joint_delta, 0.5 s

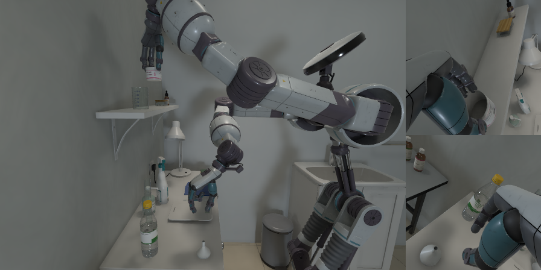R joints 109 9 -112 103 43 -65 97, 642 223 967, 6 5 -100, 96 27 7, 18, tips 22 31 153, 23 85 155, 9 54 93. L joints 117 17 -42 54 76 -101 -13, 840 95 1525, -1 0 -100, -65 76 0, 55, tips 22 -20 153, 30 -95 155, 6 -95 154. Torso joints 523. Camera 619 921 1396, 2 -98 -19, -100 -2 0

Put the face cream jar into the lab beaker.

R480463488438540536436501t500500500i500500500m501500500 L558422485294475549389485t501486498i500510499m500505499
